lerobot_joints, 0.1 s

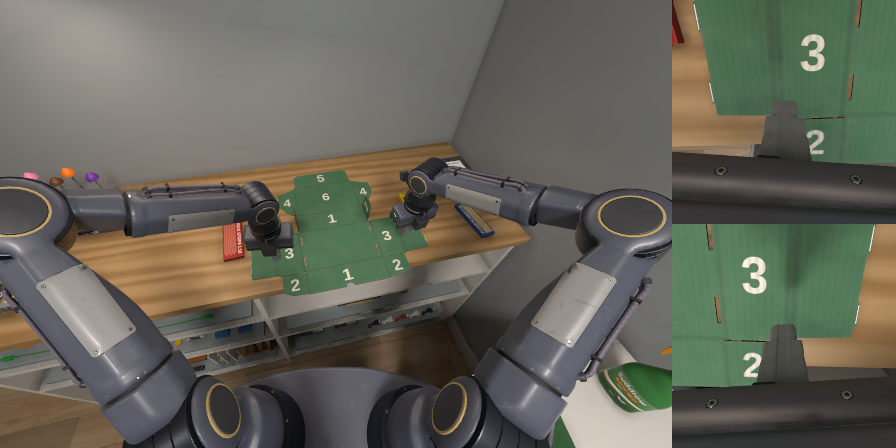R joints 30 48 51 93 -62 68 22, 525 -200 66, 9 2 -100, 33 -94 1, 0. L joints 27 40 49 110 -62 62 61, 445 162 66, 9 2 -100, 10 -100 -1, 0. Torso joints 484. Base. Head 0 50. Camera 50 0 673, 64 0 -77, 0 -100 0
{"right_j1.pos": 30.0, "right_j2.pos": 48.0, "right_j3.pos": 50.9, "right_j4.pos": 92.6, "right_j5.pos": -61.9, "right_j6.pos": 67.6, "right_j7.pos": 21.8, "right_grip.pos": 0, "left_j1.pos": 26.7, "left_j2.pos": 39.9, "left_j3.pos": 49.3, "left_j4.pos": 110.1, "left_j5.pos": -61.5, "left_j6.pos": 61.9, "left_j7.pos": 60.9, "left_grip.pos": 0, "t1.pos": 483.8, "forward.pos": 0.0, "left.pos": 0.0, "turn_left.pos": 0.0, "pan.pos": 0.1, "tilt.pos": 50.1}

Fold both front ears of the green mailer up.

{"right_j1.pos": 34.4, "right_j2.pos": 45.4, "right_j3.pos": 50.7, "right_j4.pos": 99.4, "right_j5.pos": -61.2, "right_j6.pos": 67.8, "right_j7.pos": 20.2, "right_grip.pos": 0, "left_j1.pos": 29.2, "left_j2.pos": 38.8, "left_j3.pos": 50.1, "left_j4.pos": 117.2, "left_j5.pos": -60.0, "left_j6.pos": 60.9, "left_j7.pos": 61.9, "left_grip.pos": 0, "t1.pos": 483.5, "forward.pos": -0.1, "left.pos": 0.0, "turn_left.pos": 0.0, "pan.pos": 0.1, "tilt.pos": 50.1}
